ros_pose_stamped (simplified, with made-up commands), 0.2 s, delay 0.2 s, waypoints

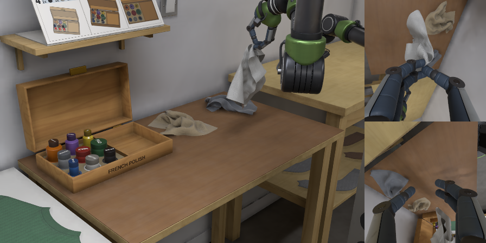R 426 -243 1002, 17 29 -94, -94 34 -7, 40, tips 0 -29 146, 12 28 147, -12 28 147. L 436 -11 1162, 42 -7 -91, 90 20 40, 0, tips 0 2 140, 12 -7 145, -12 -2 142. Base. Camera -589 1169 1527, 71 -59 -39, -64 -77 1
right_pose: {position: {x: 0.4259, y: -0.2430, z: 1.0023}, orientation: {x: -0.571, y: 0.803, z: 0.067, w: 0.156}}
right_gripper: {position: 0.0400}
right_thumb: {thumb_x: 0.0000, thumb_y: -0.0291, thumb_z: 0.1457}
right_index: {index_x: 0.0115, index_y: 0.0278, index_z: 0.1472}
right_middle: {middle_x: -0.0115, middle_y: 0.0281, middle_z: 0.1470}
left_pose: {position: {x: 0.4364, y: -0.0113, z: 1.1619}, orientation: {x: 0.623, y: 0.752, z: 0.109, w: 0.187}}
left_gripper: {position: 0.0000}
left_thumb: {thumb_x: 0.0000, thumb_y: 0.0016, thumb_z: 0.1396}
left_index: {index_x: 0.0115, index_y: -0.0074, index_z: 0.1450}
left_middle: {middle_x: -0.0115, middle_y: -0.0018, middle_z: 0.1425}
base: {forward: 0.0000, left: 0.0000, turn_left: 0.000}

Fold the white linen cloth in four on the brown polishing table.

right_pose: {position: {x: 0.4259, y: -0.2435, z: 1.0022}, orientation: {x: -0.571, y: 0.803, z: 0.063, w: 0.158}}
right_gripper: {position: 0.0401}
right_thumb: {thumb_x: 0.0000, thumb_y: -0.0293, thumb_z: 0.1458}
right_index: {index_x: 0.0115, index_y: 0.0279, index_z: 0.1471}
right_middle: {middle_x: -0.0115, middle_y: 0.0282, middle_z: 0.1469}
left_pose: {position: {x: 0.4276, y: 0.0001, z: 1.1578}, orientation: {x: 0.626, y: 0.749, z: 0.110, w: 0.187}}
left_thumb: {thumb_x: 0.0000, thumb_y: -0.0145, thumb_z: 0.1299}
left_index: {index_x: 0.0115, index_y: 0.0125, index_z: 0.1348}
left_middle: {middle_x: -0.0115, middle_y: 0.0099, middle_z: 0.1357}
base: {forward: 0.0000, left: -0.0007, turn_left: 0.000}
